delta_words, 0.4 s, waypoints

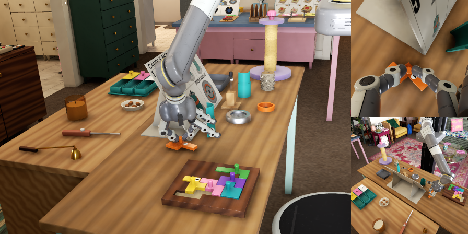R -19 570 1215, 3 91 42, 99 -9 13, 8, tips 0 -18 176, 30 117 163, 0 13 178, -30 116 164. Base. Camera 613, -2 38 92, 100 6 0

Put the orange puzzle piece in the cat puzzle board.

R right 1 up 34 near 20 ccw 12 close 8t500512495i500489508m500481491r500491506 B500500500
